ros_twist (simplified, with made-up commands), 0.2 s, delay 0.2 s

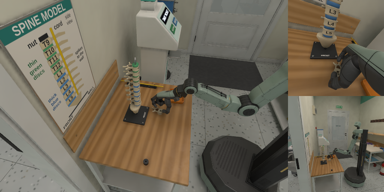R 631 310 50, 4 31 -95, 100 -9 1, 28, tips 22 24 129, 22 88 131, 8 53 90, -13 48 80. Base. Camera 312 887 825, 43 -56 -71, -80 -60 -1

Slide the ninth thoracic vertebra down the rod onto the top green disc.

twist: {linear: {x: -0.009, y: 0.004, z: 0.001}, angular: {x: 0.13, y: -0.06, z: -0.71}}
gripper: {position: 0.028}
thumb: {thumb_x: 0.000, thumb_y: 0.000, thumb_z: 0.000}
index: {index_x: 0.000, index_y: 0.000, index_z: 0.000}
middle: {middle_x: 0.000, middle_y: 0.000, middle_z: 0.000}
ring: {ring_x: 0.000, ring_y: 0.000, ring_z: 0.000}
cmd_vel: {linear: {x: 0.000, y: 0.000}, angular: {z: 0.00}}
